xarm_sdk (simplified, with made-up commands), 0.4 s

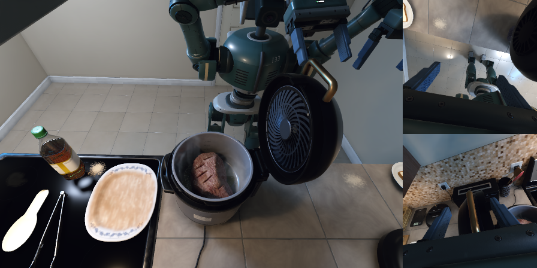R 480 4 1499, 86 10 -50, 7 -99 -9, 76. L 387 229 1435, 0 0 -100, 0 -100 0, 110. Camera 855 -252 1684, -65 3 -76, 0 100 3
right.set_servo_cartesian([479.5, 4.4, 1498.6, -170.1, -59.7, -4.6])
right.set_gripper_position(589)
left.set_servo_cartesian([386.7, 229.1, 1435.4, -180.0, 0.0, 0.0])
left.set_gripper_position(850)

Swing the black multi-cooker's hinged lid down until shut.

right.set_servo_cartesian([512.7, 8.4, 1479.1, -170.1, -59.7, -4.6])
right.set_gripper_position(354)
left.set_servo_cartesian([386.4, 229.1, 1435.5, -180.0, 0.0, 0.0])
